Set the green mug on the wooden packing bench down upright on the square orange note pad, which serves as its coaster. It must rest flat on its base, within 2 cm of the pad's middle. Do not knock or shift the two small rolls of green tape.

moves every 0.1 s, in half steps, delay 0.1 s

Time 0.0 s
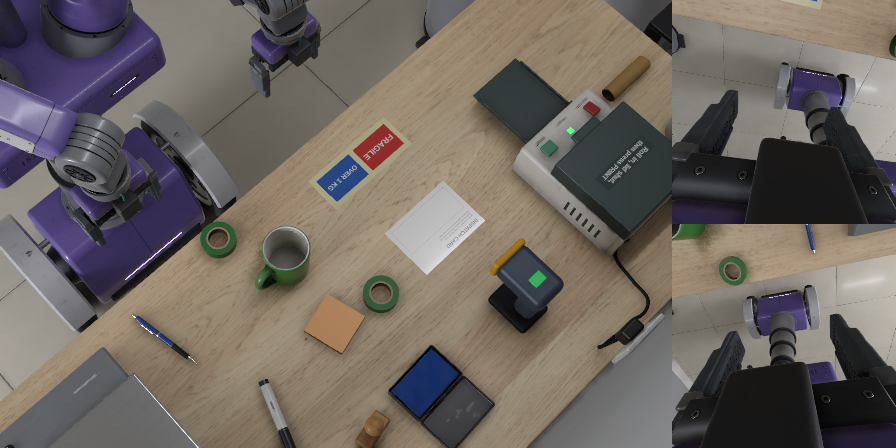C570 R428825378500600500427500432094e360745402 L487838445500600500427500432094e445746497

hold
L500504487496504499500
L499512468491510497500
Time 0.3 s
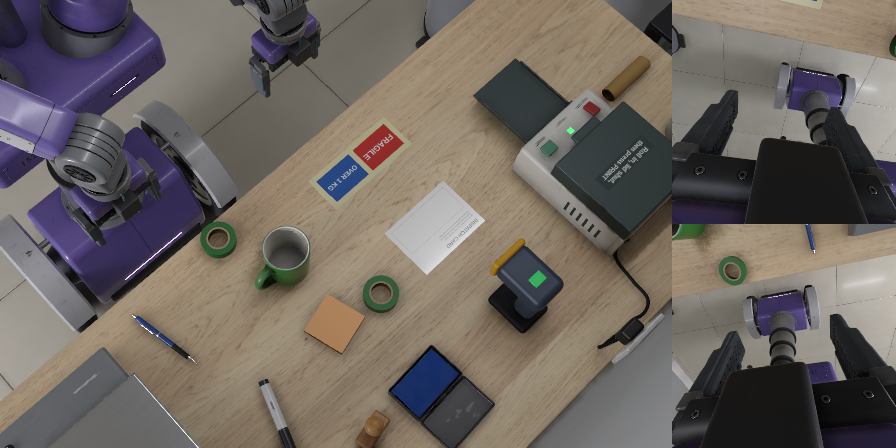C570 R428825378500600500427500432094e360745402 L487838445500600500426500432094e445746497

L497520444484516492500
L498524423478522490500
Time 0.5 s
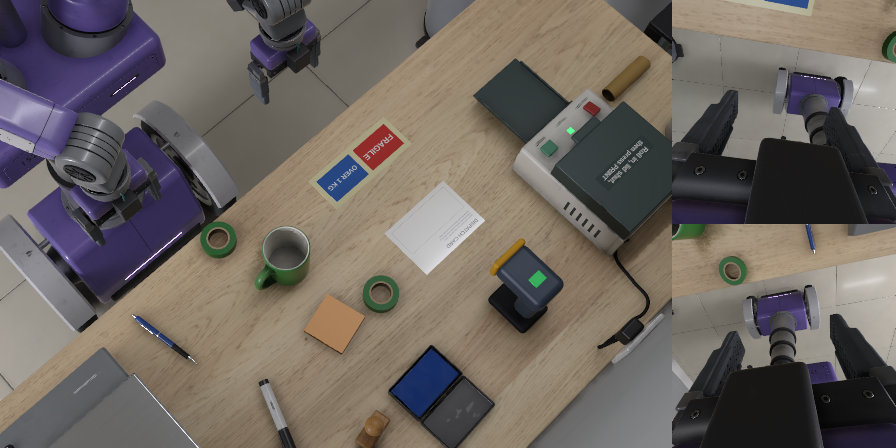C570 R428825378500600500427500432094e360745402 L486840441502600495423498436094e446746497

L496526411474526489500
L495526409474528489500
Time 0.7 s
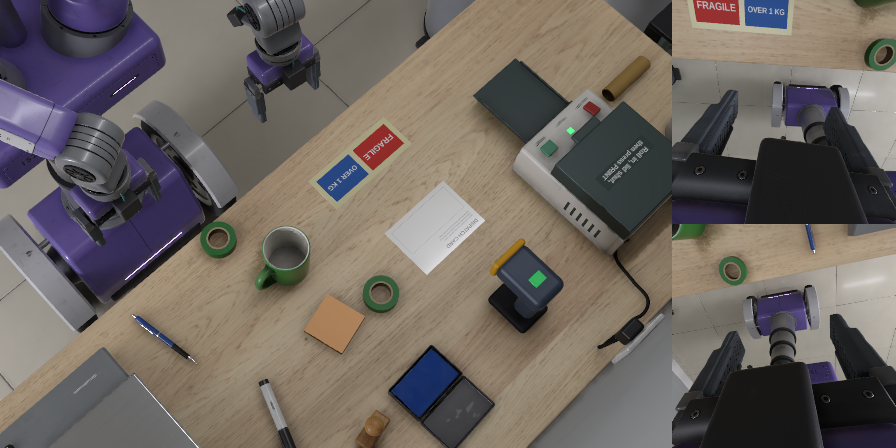C570 R428825378500600500427500432094e360745402 L486843432505599487418496443094e447747495

L495526409475528487500
L497524408473526486500
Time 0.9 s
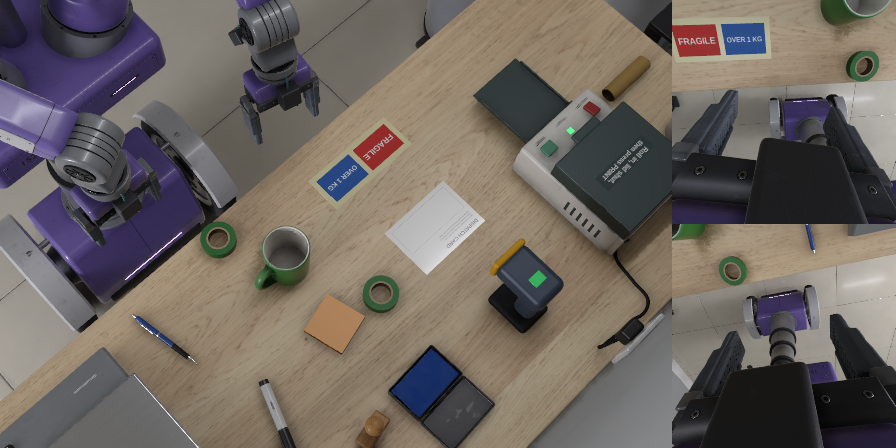C570 R428825378500600500427500432094e360745402 L486845422507597477412495452094e450748492

L497526409472526488500
L497530409472526488500
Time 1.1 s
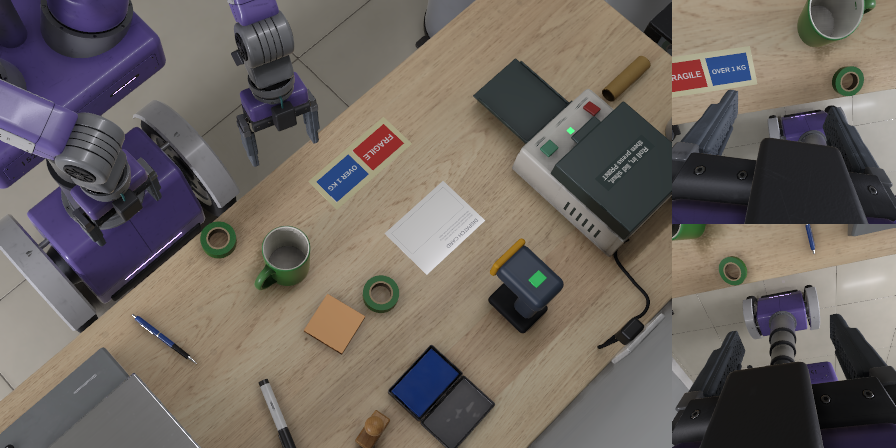C570 R428825377500600500427500432094e360745402 L485848412509594467408495461094e452750488

L498534412472528488500
L497538416472528488500
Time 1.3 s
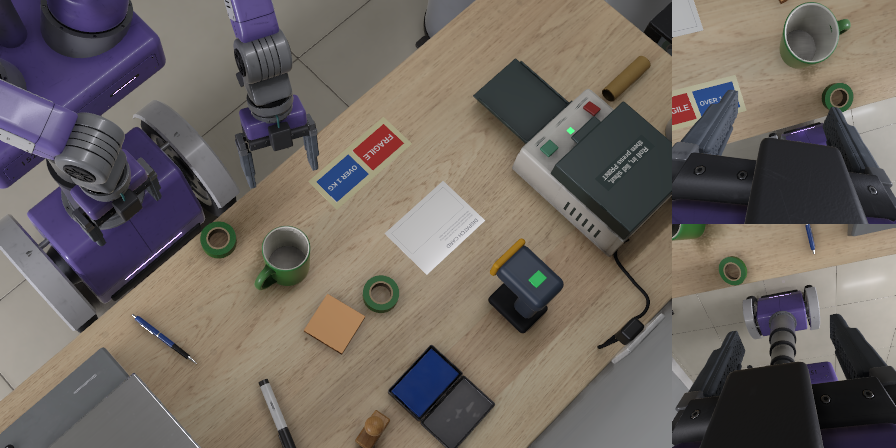C570 R428825378500600500427500432094e360745402 L485852403509590457404496471094e456752484

L498538429476524489500
L501532445482518491500
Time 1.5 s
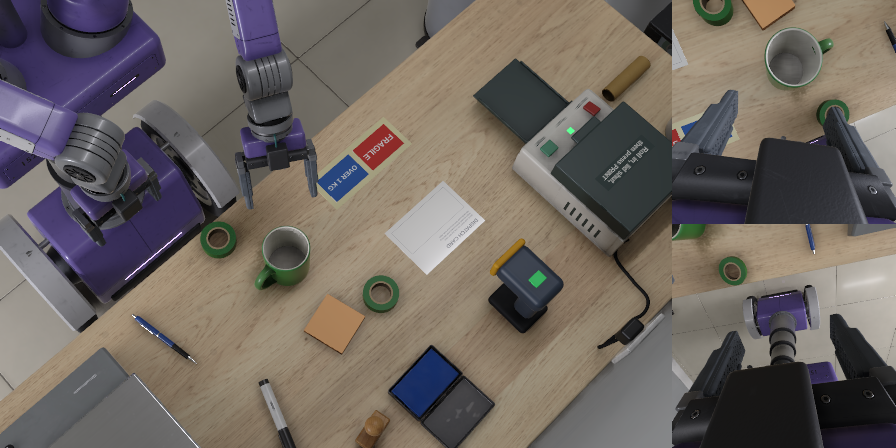C570 R428825377500600500427500432094e360745402 L484856394508585448402497481094e460757480

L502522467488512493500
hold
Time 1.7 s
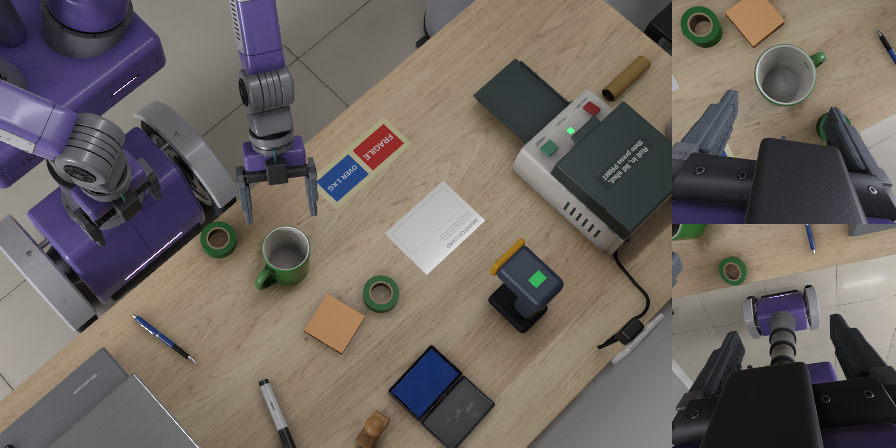C570 R428825377500600500427500432094e360745402 L484859389507582443401499487094e464761477

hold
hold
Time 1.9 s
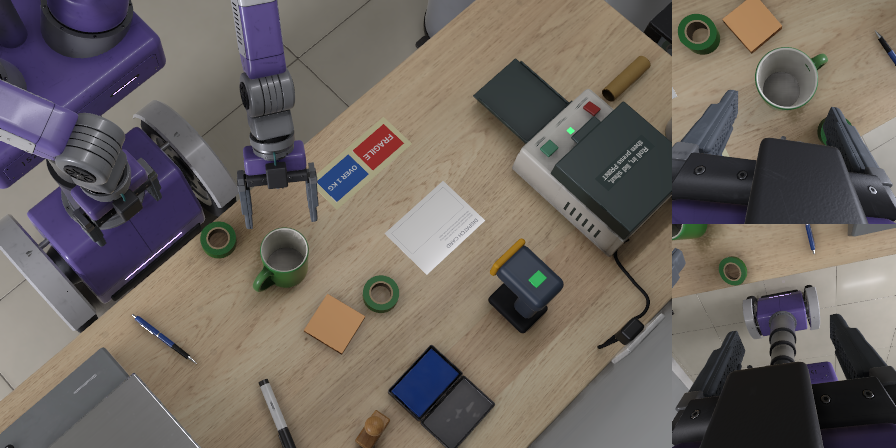C570 R428825377500600500427500432094e360745402 L484860388507581442401500488094e465762476

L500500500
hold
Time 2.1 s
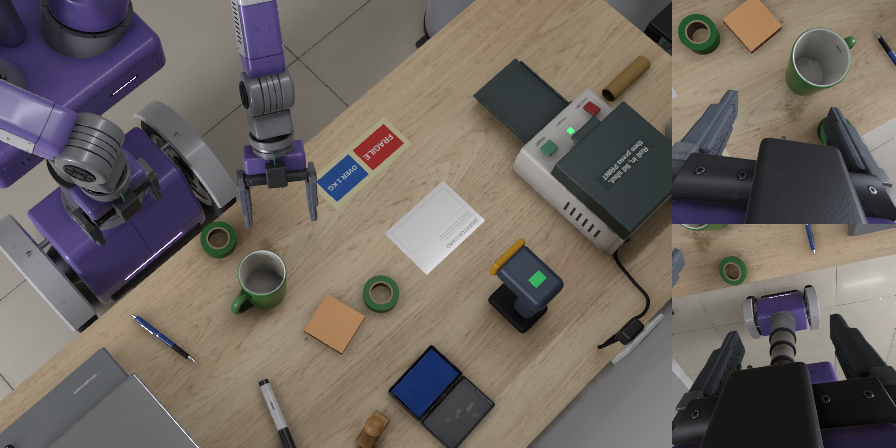C570 R428825378500600500426500432094e360745402 L484859388507581442401500488094e465762476

hold
L481496482
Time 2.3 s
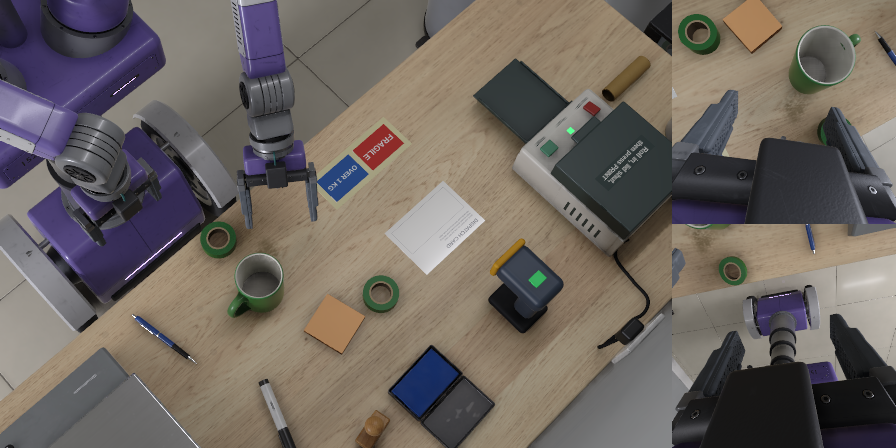C570 R428825377500600500427500432094e360745402 L484860388507581442401500488094e465762476

L462494463
L455506443
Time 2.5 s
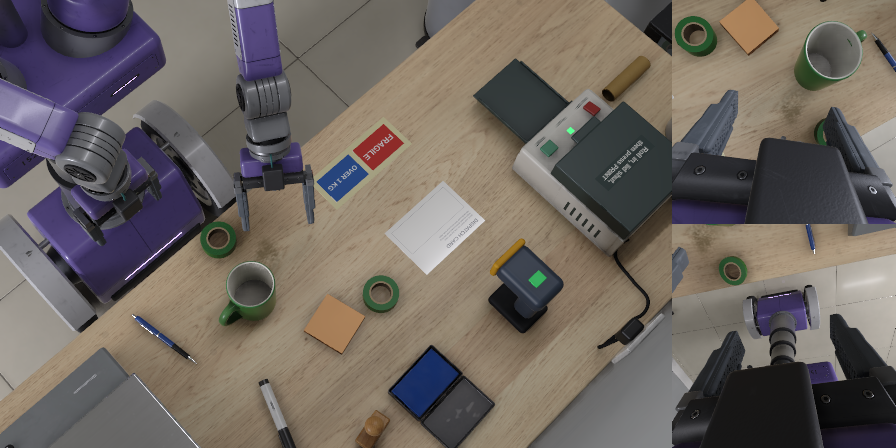C570 R428825378500600500427500432094e360745402 L482859386507581442401500488094e464762475

L462524435
L480548437
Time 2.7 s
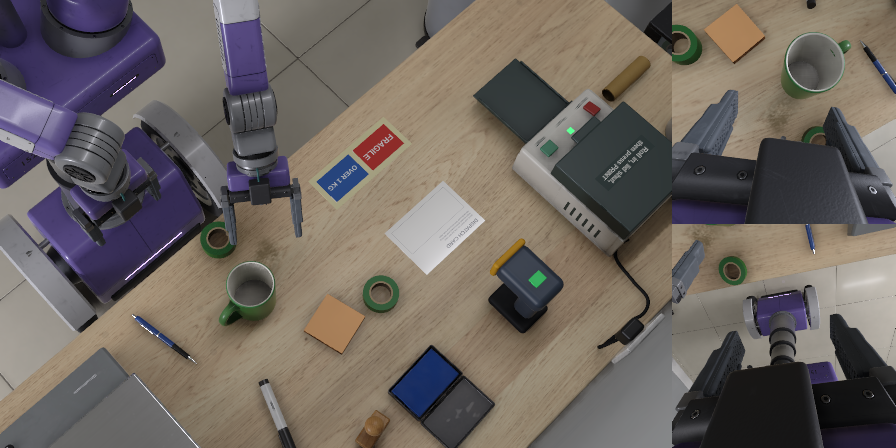C570 R428825378500600500427500432094e360745402 L477860379507581442401500488094e461761469

L497564444
L506564453
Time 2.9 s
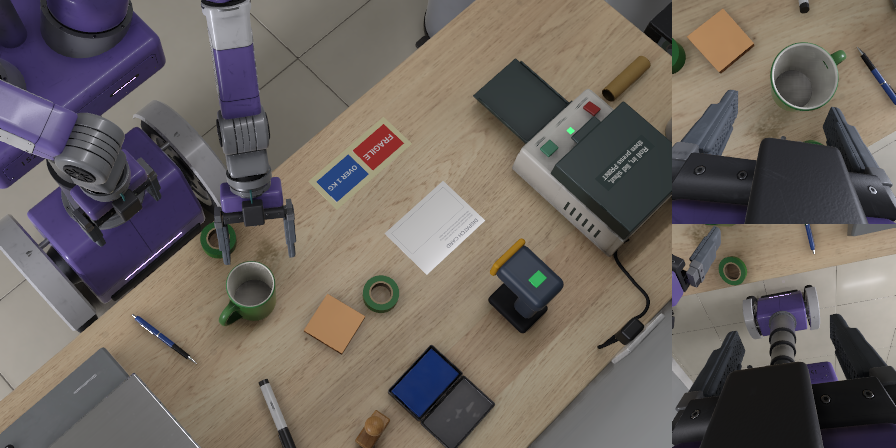C570 R428825377500600500427500432094e360745402 L475866373507581442401500488094e460764460

L507558462
L505544468
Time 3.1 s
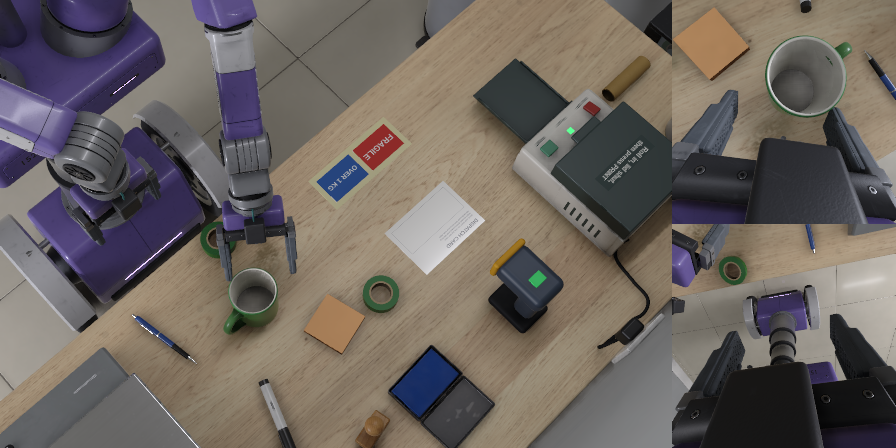C570 R428825378500600500427500432094e360745402 L476872368507581442401500489094e461769454

L504500499
L498502499500500500500
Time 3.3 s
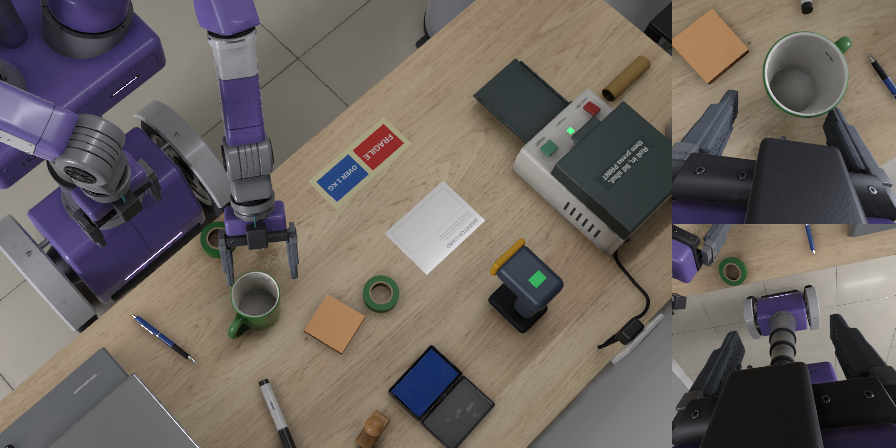C570 R428825377500600500426500432094e360745402 L476873368506581442401500489094e461771453

hold
hold
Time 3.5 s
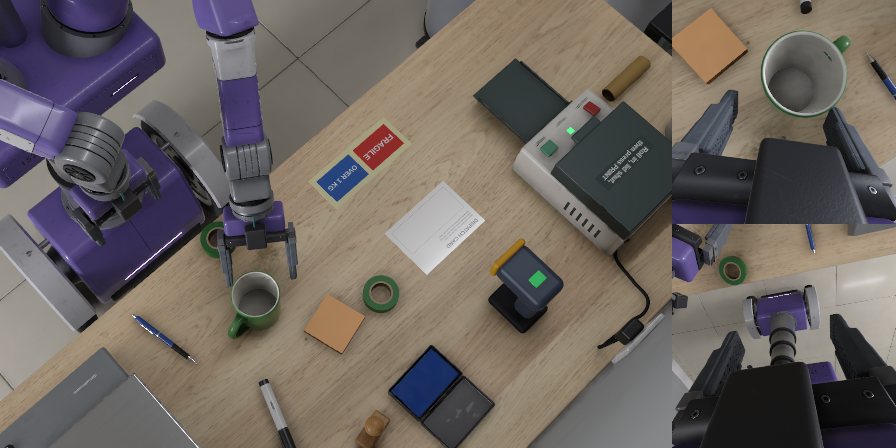C570 R428825378500600500427500432094e360745402 L476873368506581442401500489094e461771452

hold
L492498497
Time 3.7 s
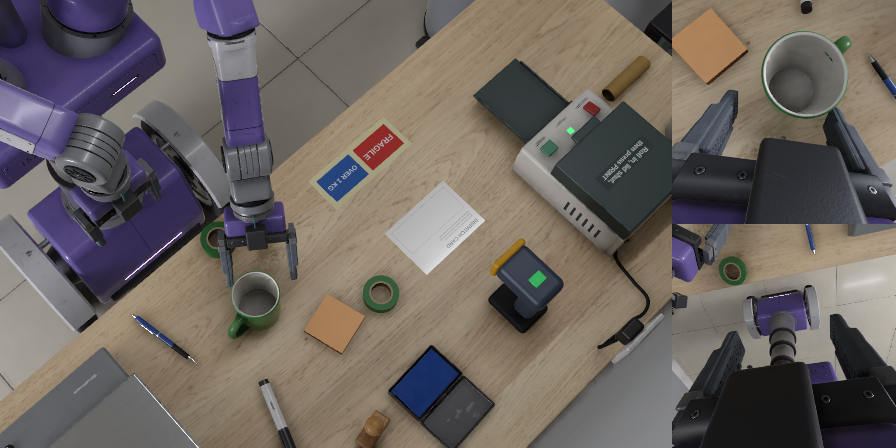C570 R428825377500600500426500432094e360745402 L476873368506581442401499489094e461771452

L486498493499498497500
L486498486
